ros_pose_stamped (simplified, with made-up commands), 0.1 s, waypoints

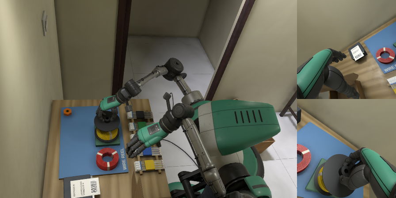R 549 -316 145, -1 -1 -100, 98 -20 -1, 25, tips 16 26 124, 22 66 126, 4 66 125, -12 61 122, -28 63 109. L 472 -13 318, 0 0 -100, -100 0 0, 96, tips 15 12 123, 21 -106 124, 4 -106 125, -13 -107 122, -28 -104 102. Base. Camera 741 538 1154, -29 -66 -69, -95 27 15
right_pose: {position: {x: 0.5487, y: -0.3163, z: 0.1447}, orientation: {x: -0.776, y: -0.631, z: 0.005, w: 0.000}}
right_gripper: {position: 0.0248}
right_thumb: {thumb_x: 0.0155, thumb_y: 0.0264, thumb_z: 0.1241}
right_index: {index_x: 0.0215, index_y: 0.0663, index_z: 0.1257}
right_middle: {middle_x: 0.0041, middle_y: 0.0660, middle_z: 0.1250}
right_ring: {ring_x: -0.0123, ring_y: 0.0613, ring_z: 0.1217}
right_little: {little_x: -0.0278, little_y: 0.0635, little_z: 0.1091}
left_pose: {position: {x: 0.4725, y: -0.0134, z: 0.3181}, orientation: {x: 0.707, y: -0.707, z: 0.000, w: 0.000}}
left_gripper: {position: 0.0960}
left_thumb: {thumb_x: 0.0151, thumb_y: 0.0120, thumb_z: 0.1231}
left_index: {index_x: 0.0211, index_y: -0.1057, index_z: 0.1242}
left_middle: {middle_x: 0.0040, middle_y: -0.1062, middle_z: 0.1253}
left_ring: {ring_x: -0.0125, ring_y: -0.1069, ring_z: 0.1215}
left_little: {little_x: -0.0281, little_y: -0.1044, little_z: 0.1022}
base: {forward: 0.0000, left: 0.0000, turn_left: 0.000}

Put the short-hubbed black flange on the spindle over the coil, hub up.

right_pose: {position: {x: 0.5474, y: -0.3147, z: 0.1353}, orientation: {x: -0.775, y: -0.632, z: 0.004, w: -0.002}}
right_gripper: {position: 0.0098}
right_thumb: {thumb_x: 0.0165, thumb_y: 0.0327, thumb_z: 0.1227}
right_index: {index_x: 0.0203, index_y: 0.0609, index_z: 0.1240}
right_middle: {middle_x: 0.0042, middle_y: 0.0639, middle_z: 0.1239}
right_little: {little_x: -0.0278, little_y: 0.0634, little_z: 0.1091}
left_pose: {position: {x: 0.4728, y: -0.0130, z: 0.3178}, orientation: {x: 0.707, y: -0.707, z: 0.000, w: 0.000}}
